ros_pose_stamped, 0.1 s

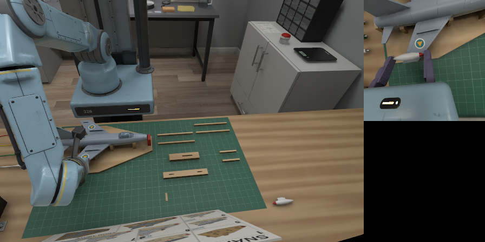R 471 5 61, -73 -1 -68, -3 100 1, 65. Base. Camera 852 205 583, -70 14 -70, 14 99 6
pose: {position: {x: 0.4709, y: 0.0051, z: 0.0610}, orientation: {x: 0.017, y: -0.917, z: -0.001, w: 0.399}}
gripper: {position: 0.0646}
base: {forward: 0.0000, left: 0.0000, turn_left: 0.000}

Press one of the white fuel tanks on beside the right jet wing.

pose: {position: {x: 0.4708, y: 0.0051, z: 0.0580}, orientation: {x: 0.018, y: -0.917, z: 0.000, w: 0.398}}
gripper: {position: 0.0549}
